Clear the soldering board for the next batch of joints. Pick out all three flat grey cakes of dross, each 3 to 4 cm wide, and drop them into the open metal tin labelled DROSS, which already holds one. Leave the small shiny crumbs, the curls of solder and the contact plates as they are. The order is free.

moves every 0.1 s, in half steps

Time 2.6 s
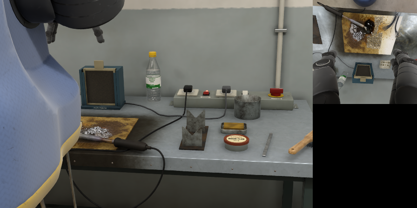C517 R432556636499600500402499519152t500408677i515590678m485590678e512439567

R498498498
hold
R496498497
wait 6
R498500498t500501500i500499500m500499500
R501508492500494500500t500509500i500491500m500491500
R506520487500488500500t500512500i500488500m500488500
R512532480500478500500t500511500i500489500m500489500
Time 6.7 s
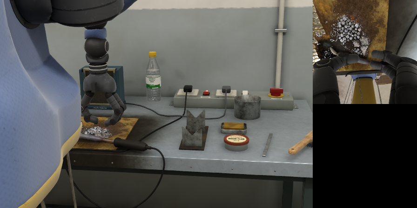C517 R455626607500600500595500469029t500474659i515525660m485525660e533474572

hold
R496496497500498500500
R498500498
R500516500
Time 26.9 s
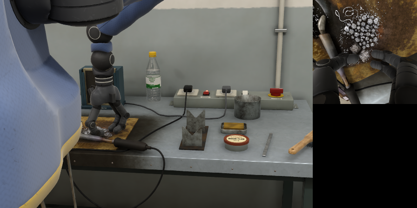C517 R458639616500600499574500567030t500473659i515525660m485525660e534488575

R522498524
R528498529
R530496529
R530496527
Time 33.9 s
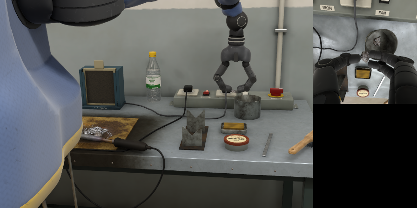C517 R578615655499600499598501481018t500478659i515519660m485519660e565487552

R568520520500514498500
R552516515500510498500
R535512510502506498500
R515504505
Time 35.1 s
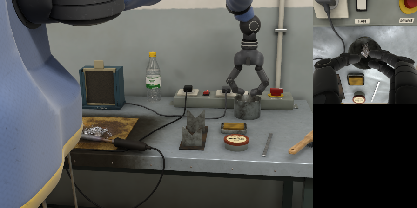C517 R589619659500600500597500474020t500477659i515519660m485519660e560494557

Rt500496500i500506500m500506500
hold
hold
hold
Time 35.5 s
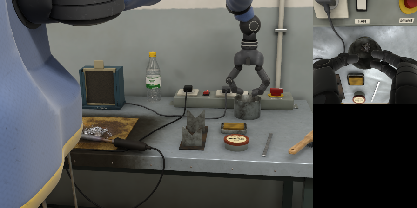C517 R589619659500600500597500474029t500473659i515525660m485525660e560494557

hold
R492494497t500501500i500499500m500499500
R475484490
R454472484
R429464476500498500500
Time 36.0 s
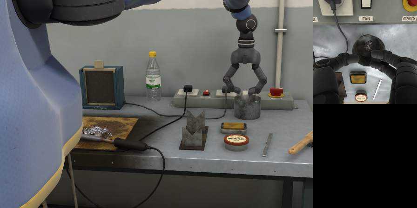C517 R584617657500600500597500474028t500474659i515524660m485524660e563491555

R407464472e514464480
R398472469500496500500
R396480468
R398488469498494502500
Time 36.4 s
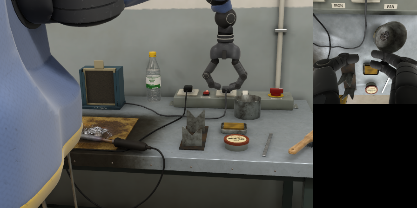C517 R563611650501600500597500476028t500474659i515524660m485524660e567482548

R396494468498494502500
R396496470500494502500
R394496468500494502500
R394496468500494502500
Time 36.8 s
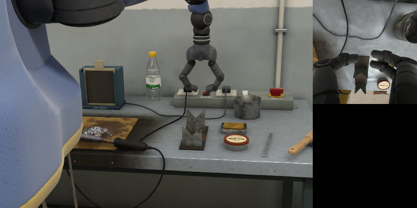C517 R540611644500600500598500481028t500474659i515524660m485524660e568480547

R396496468498494502500e486496514
R396498468498494502500e481496519
R394498470500494500500
R396498468500494500500
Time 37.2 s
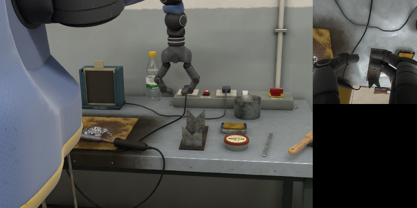C517 R517611637500600500599500485028t500474659i515524660m485524660e565478550

R396496466500494502500
R396496468500494502500
R398498469498494502500
R396498468498494502500e462500534
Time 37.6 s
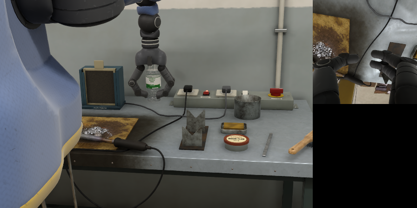C517 R495611629500600500599500490027t500474659i515524660m485524660e559479556

R396500468500494500500
R396506468500494500500
R399516471500494502500
R401530471500494502500
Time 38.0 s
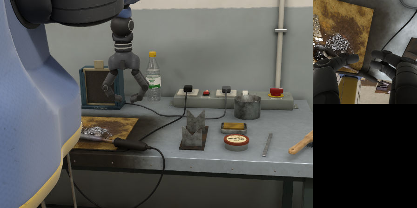C517 R472613623500600500600500494027t500474659i515524660m485524660e549479564

R408542470500494500500e446528544
R419546474500496500500
R432546480
R452540486500498502500
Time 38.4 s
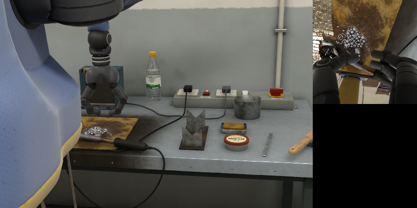C517 R456622618500600499600500497027t500474659i515524660m485524660e537486572

R467530488
R483514493
hold
hold
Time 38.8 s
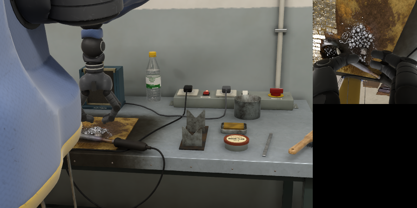C517 R450627616500600499600500498027t500474659i515524660m485524660e535489574

hold
R498514500
R496532501
R496540499502498498500
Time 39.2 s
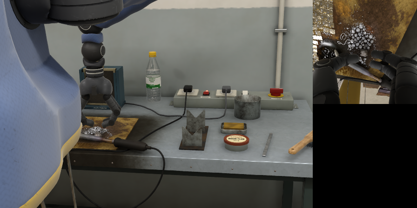C517 R450632616500600499600500498027t500474659i515524660m485524660e534492575

R496536499
R496528499
R496520497
R498512498
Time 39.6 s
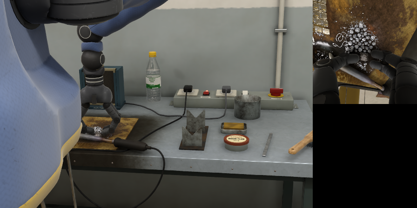C517 R450638616500600500600500499027t500474659i515524660m485524660e533497576

R500506498
R502500498
R504498499
R509498497
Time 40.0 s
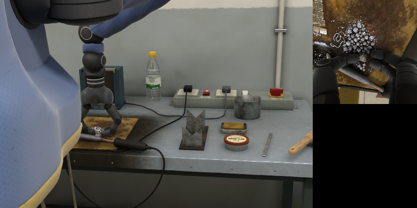C517 R451639616500600500600500499027t500474659i515524660m485524660e533497576

R513498496
R515496496
R512498498
R504504499
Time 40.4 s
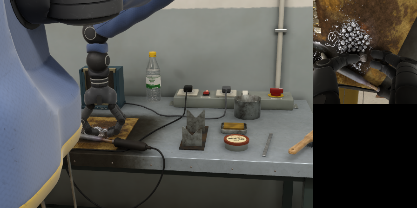C517 R454639616500600500600500499027t500474659i515523659m485524660e536497575

R500508498
hold
R498506498t500504500i500496501m500495500
hold
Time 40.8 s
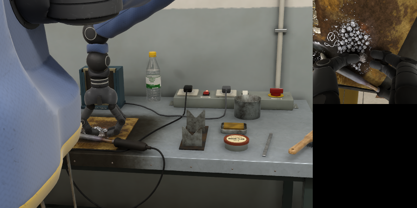C517 R454640616500600501600500499025t500475658i515522659m485522660e536497574

hold
Rt500504500i500496501m500496500
Ri500496501m500496500
Ri500496501m500496500
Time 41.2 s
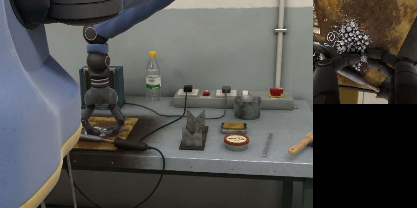C517 R454640616500600501600500499018t500478658i515519659m485518660e536498574

Rt500503501i500496501m500496501
Rt500499501i500496501m500501501
Rt500499500i500496501m500501500
Ri500495500
hold
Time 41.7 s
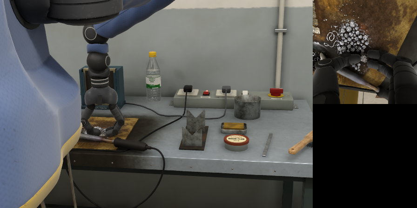C517 R455640616500600501600500499015t500478658i515515659m485518660e536497574

hold
Ri500496501
Ri500496501
Ri500496501
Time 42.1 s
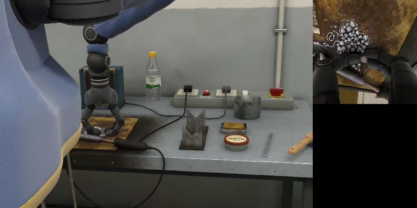C517 R454640616500600501600500499013t500478658i515510660m485518659e536498575

Rt500501501i500500501
Rt500503500i500500499m500499500
hold
hold
hold
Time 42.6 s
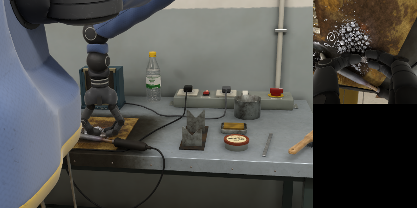C517 R454640616500600500600500499012t500480658i515510659m485519659e536498575

R498502498
R498500498
R498496498
R498492498
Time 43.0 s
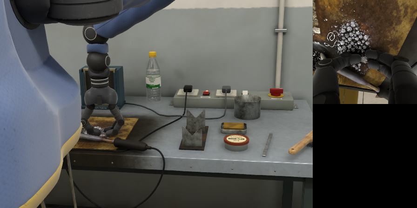C517 R454640616500600500600500499012t500480658i515510659m485519660e536497574

R498486498i500499501m500498500
R496480497m500497499
R496474497e500480498
R498466500t500502500
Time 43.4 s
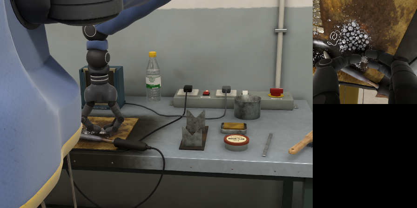C517 R454636615500600500600500499011t500480658i515509660m485518660e536494574

R498458500
R498458498
R498472498
hold
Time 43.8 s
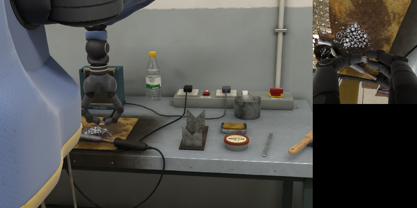C517 R454628615500600501600500499011t500480659i515509660m485518660e537489573

hold
hold
R515480505
R535460510
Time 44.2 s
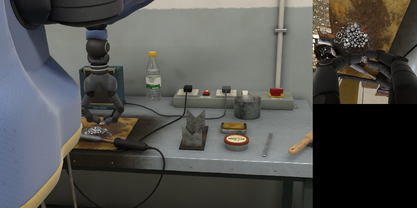C517 R456627616500600500600500499011t500480659i515509660m485518660e538488572

R556446516
R572442520
R583444524
R589452525t500503498m500496499e545468459
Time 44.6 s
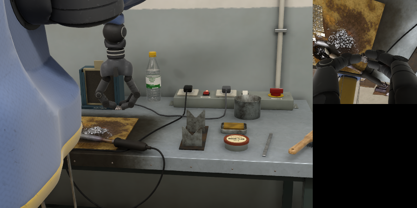C517 R468617620500600501600500499011t500480659i515509660m485518660e549481564

R593466528
R594476530
R597488528
R597492528
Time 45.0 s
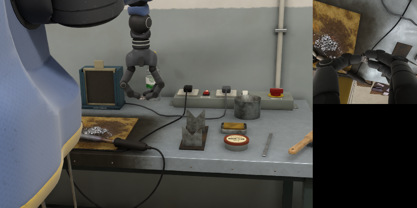C517 R492610628500600500600500499011t500480659i515509660m485519661e558477556

R597496528
R599496529e524502478
R599498529e519500481
R597496528
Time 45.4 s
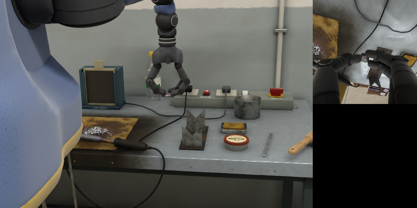C517 R512610634500600500600500499011t500480659i515509660m485519661e564477550

R597496528
R597494528
R597496528500502498500
R595496528
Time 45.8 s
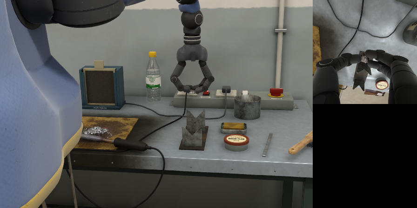C517 R537610641500600500600500498011t500480659i515509660m485519661e568478547

R596498530
R597498528
R597502528e489516516
R597508528e486522520
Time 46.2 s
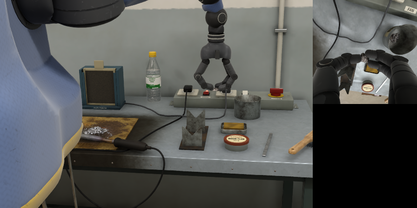C517 R559611649500600500600500498011t500480659i515509660m485519661e567480548

R595514528e484534526
R595518528e479540531
R583520524e474540534
R571520522
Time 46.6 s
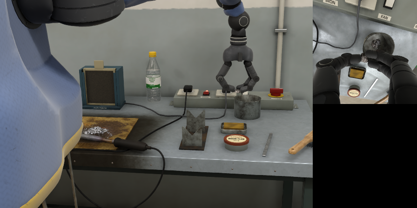C517 R580615655500600500600500498011t500480659i515509660m485519661e564487553

R554516515
R535510510
R516504503
hold
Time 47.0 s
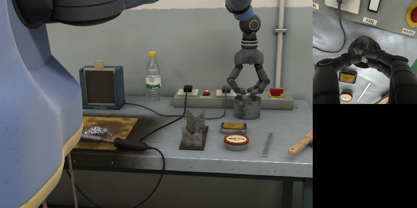C517 R589619658500600500600500498011t500480659i515509660m485519661e560492557

hold
hold
hold
hold
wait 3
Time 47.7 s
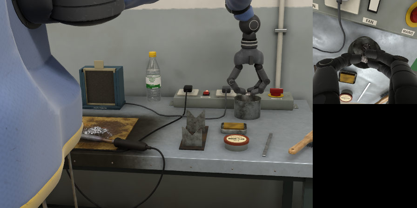C517 R589619658501600500600499498011t500480659i515509660m485519661e561491557

R496496497500500502500t500501499m500498499
Rt500499500m500499500
R498496498t500498500i500502500m500502500
Rt500497500i500503500m500503500
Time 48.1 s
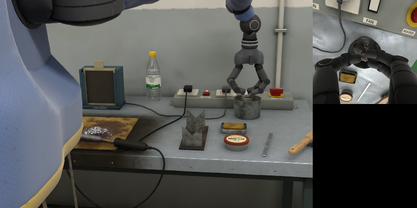C517 R589619658500600500600500498013t500479659i515510660m485519661e560492557

Rt500494500i500510500m500507500
Ri500514500
Rt500497500m500503499
Ri500507500
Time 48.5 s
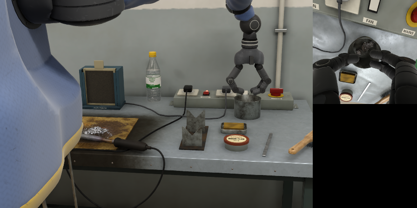C517 R589619658500600500600500498027t500474659i515523660m485524660e560492557

hold
hold
R497488493t500493500i500507500m500507500
R498472489t500488504i500515508m500515508
R497452483t500485512i500516514m500516514
